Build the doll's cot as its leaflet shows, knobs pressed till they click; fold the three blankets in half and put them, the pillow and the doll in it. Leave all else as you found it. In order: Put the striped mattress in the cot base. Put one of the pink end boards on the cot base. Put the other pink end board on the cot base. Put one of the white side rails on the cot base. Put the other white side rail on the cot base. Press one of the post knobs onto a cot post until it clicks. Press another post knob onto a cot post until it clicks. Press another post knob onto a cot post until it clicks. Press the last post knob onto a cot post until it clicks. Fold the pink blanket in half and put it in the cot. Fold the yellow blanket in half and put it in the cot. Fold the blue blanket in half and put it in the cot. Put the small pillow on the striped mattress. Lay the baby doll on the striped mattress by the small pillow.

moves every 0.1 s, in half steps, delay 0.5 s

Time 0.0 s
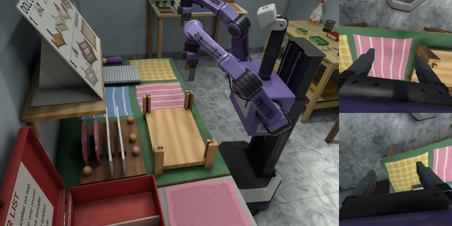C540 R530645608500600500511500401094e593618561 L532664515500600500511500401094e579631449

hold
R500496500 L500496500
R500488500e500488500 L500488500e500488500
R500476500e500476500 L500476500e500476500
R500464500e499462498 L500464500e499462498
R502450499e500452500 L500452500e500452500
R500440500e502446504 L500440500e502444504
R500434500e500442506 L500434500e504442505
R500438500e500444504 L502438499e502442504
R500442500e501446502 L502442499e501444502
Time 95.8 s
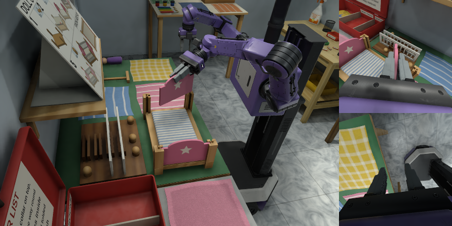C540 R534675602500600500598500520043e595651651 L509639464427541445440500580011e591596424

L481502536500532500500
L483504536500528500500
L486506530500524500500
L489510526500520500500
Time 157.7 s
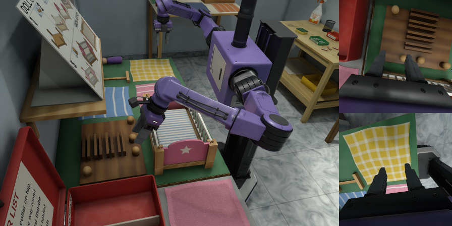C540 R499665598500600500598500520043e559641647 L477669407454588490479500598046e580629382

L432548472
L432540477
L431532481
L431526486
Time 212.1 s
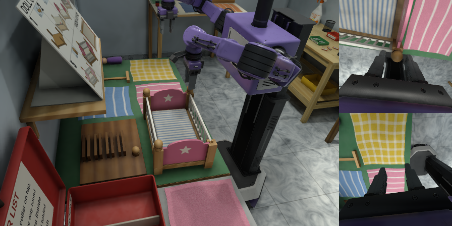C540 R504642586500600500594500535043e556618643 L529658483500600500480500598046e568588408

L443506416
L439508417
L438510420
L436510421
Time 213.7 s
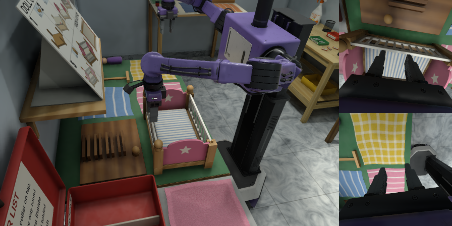C540 R504642585500600500594500535043e556618643 L490663429500600500481500598046e568596404

L476562484
L485560491
L490558496
L493550499
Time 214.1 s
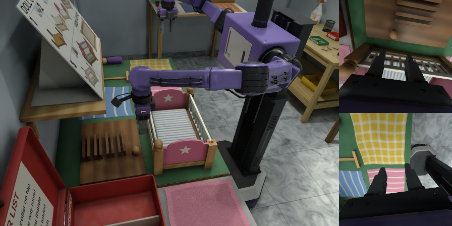C540 R504642585500600500594500535043e556618643 L481673421501600500481500598046e562602407

L495538498
L497522499
L500510500
hold
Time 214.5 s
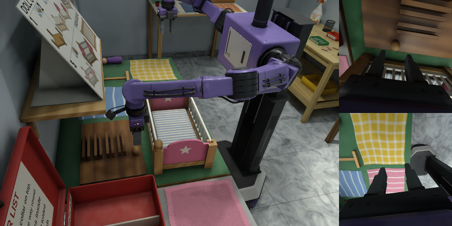C540 R504642585500600500594500535043e556618643 L477683420500600500481500598046e558608409

hold
L500500500
hold
L500502500
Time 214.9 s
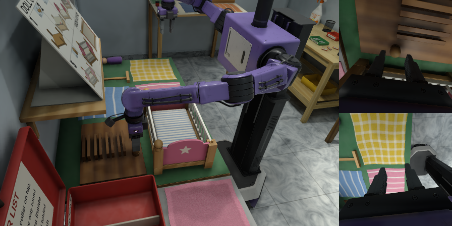C540 R504642585500600500594500535043e556618643 L477688419500600500481500598046e557611410

L500508500
L500516500
L500522500
L500528500
L498530501
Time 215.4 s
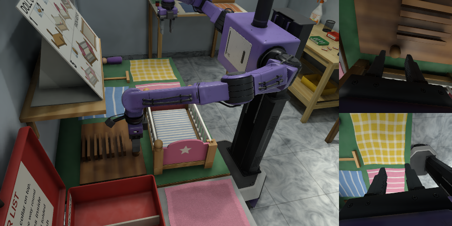C540 R504642586500600500594500535043e556618643 L477689419500600500481500598046e557611410

L500532500
L500532500
L499528498
L499524498
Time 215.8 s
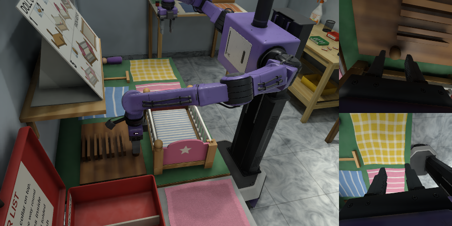C540 R504642586500600500594500535043e556618643 L477692419500600500481500598046e557613410

L500516500
hold
L500504500
hold
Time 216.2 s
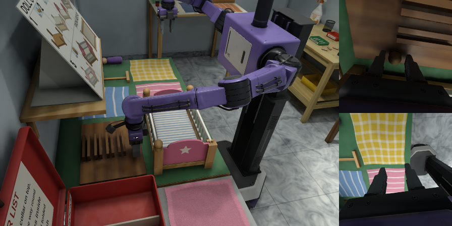C540 R504642586500600500594500535043e556618643 L477698419500600500481500598046e556616411

hold
hold
L500500500500498500460
L500500500500498500460
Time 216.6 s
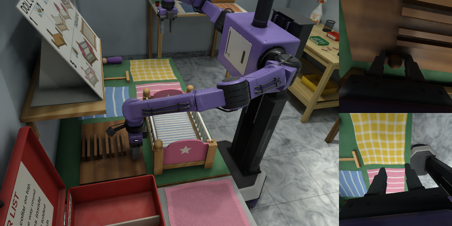C540 R504642586500600500594500535043e556618643 L477699419500600500481500598046e556617411

L500500500500500500465
hold
hold
hold
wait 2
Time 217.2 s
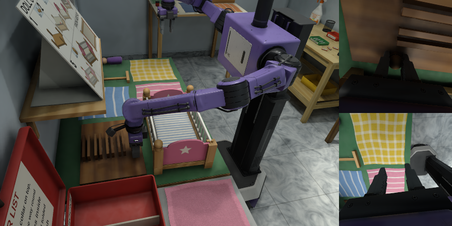C540 R504642586500600500594500535043e556618643 L477699419500600500480500598029e556617411

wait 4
L502488499
L503474501
L503454501
L504440500
L504430500
L505428502
L507428501
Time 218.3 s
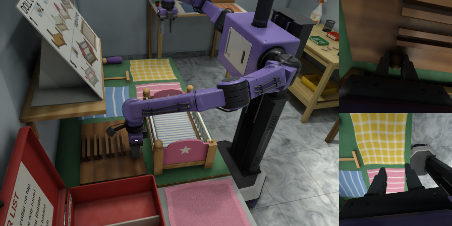C540 R504642585500600500594500535043e556618643 L477698419500600500480500598029e556616411

L512428502
L516430502
L523432503
L529436503502498499500
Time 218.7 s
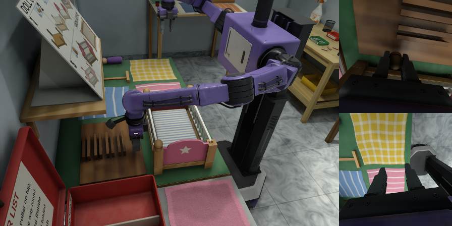C540 R504642586500600500594500535043e556618643 L477687419500600500480500598029e558610409

L536438504
L543444504
L551452502
L560464498
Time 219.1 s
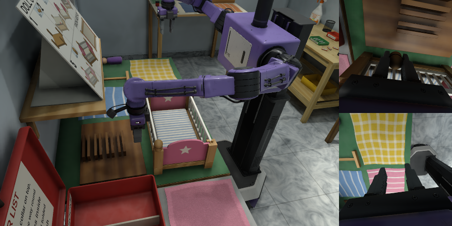C540 R504642586500600500594500535043e556618643 L480675420500600500481500598029e561604407

L569476495
L579486491
L584494488
L587496489
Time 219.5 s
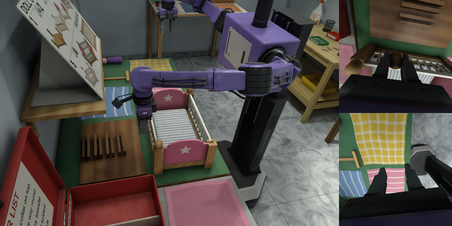C540 R504642586500600500594500535043e556618643 L488665420500600500480500598029e568598403

L587498489
L589498489
L588498487
L588496487
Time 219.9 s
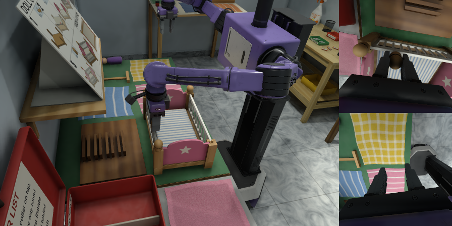C540 R504642585500600500594500535043e556618643 L500663419499600500480499598029e579596396

L589498489
L587498489
L587498489
L586498488
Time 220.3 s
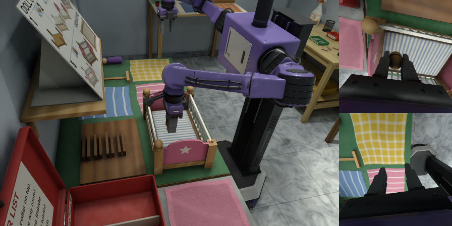C540 R504642586500600500594500535043e556618643 L515662417499600500480499598029e592597390

L586498488
L579500486
L569502484
L556508483
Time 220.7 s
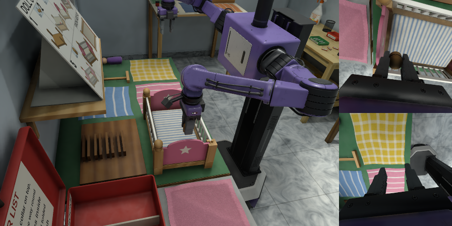C540 R504642586500600500594500535043e556618643 L527662415499600501480499598029e607602385

L542512482
L529516486
L519518488
L510516493
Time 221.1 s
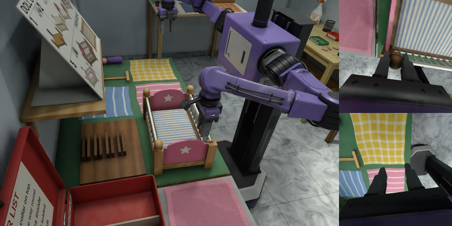C540 R504642585500600500594500535043e556618643 L541661412499600501480499598029e620612384

L505514496
hold
hold
hold
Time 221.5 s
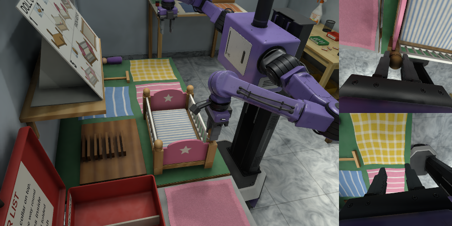C540 R504642585500600500594500535043e556618643 L547664410500600501480499598029e626620384

hold
L500502500
hold
L500502500498502501500
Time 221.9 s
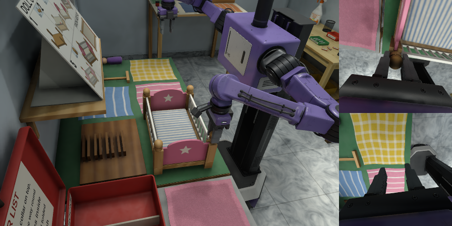C540 R504642585500600500594500535043e556618643 L547665409500600501480499598029e627621384

L499502498
L499504498
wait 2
L500502500
L500504500
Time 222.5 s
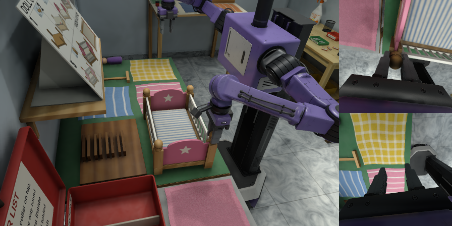C540 R504642585500600500594500535043e556618643 L547666409500600500480500598029e627621384

hold
L500504500
hold
L500504500
L501504502
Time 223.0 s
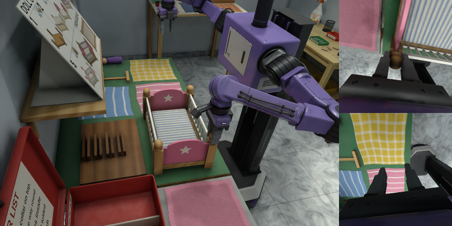C540 R504642585500600500594500535043e556618643 L547666409500600500481500598029e627621384

L501504502
L501504502
hold
L501504502
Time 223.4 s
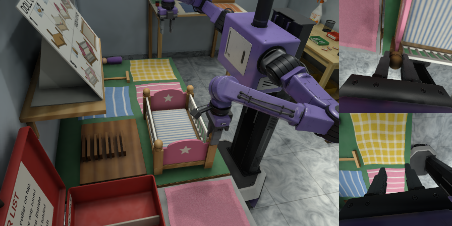C540 R504642585500600500594500535043e556618643 L547667409500600500481500598029e627621384

hold
L501504502
L501504502
L501504502
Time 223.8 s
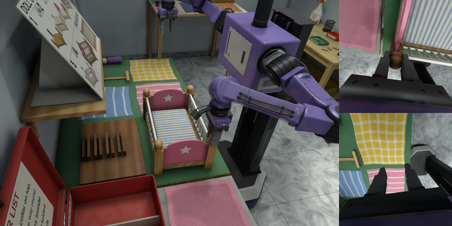C540 R504642585500600500594500535043e556618643 L547668409500600499481500598029e627622384

L501504502
L500500500
hold
hold
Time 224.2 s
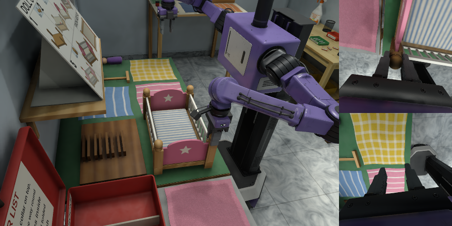C540 R504642585500600500594500535043e556618643 L547668409500600499481500598029e627622384

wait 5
L501502502
L501504502
hold
L501506502
L501508502
hold
L503510501
L503512501
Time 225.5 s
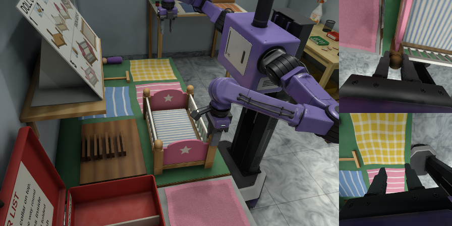C540 R504642586500600500594500535043e556618643 L547668409499600499480501598029e627622384

hold
L503514501
L501514502
hold
L501516502
L501518502
hold
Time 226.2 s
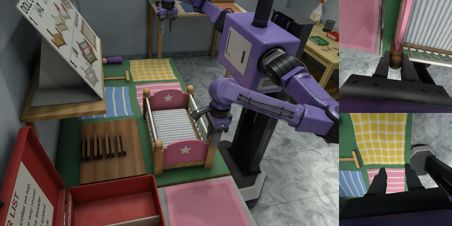C540 R504642586500600500594500535043e556618643 L547669409499600499481501598029e627622384

L503520501
L503520501
hold
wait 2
L501514502
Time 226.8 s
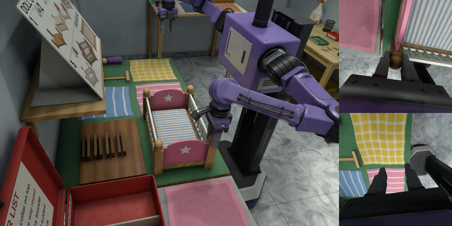C540 R504642586500600500594500535043e556618643 L547669409499600499481501598029e627622384

L501512502
L501510502
L501506502
L501504502
L501502502
L501498502
L501496502
hold
